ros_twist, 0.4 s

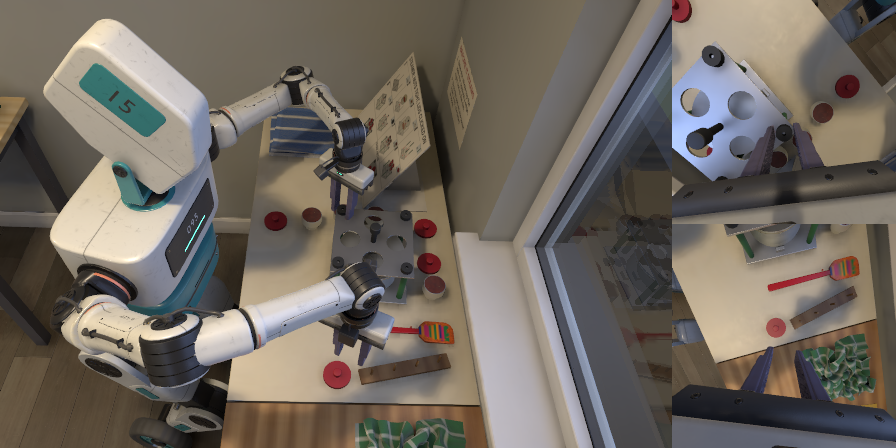R 520 -120 193, 0 0 -100, 98 -17 0, 40. L 405 277 151, 0 0 -100, -93 38 0, 35. Base. Camera 558 -571 1172, -12 61 -78, 97 25 5

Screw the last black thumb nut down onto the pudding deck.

right_twist: {linear: {x: 0.000, y: 0.000, z: 0.000}, angular: {x: 0.00, y: 0.00, z: 0.00}}
right_gripper: {position: 0.040}
left_twist: {linear: {x: 0.000, y: 0.000, z: 0.000}, angular: {x: 0.00, y: 0.00, z: 2.10}}
left_gripper: {position: 0.034}
cmd_vel: {linear: {x: 0.000, y: 0.000}, angular: {z: 0.000}}
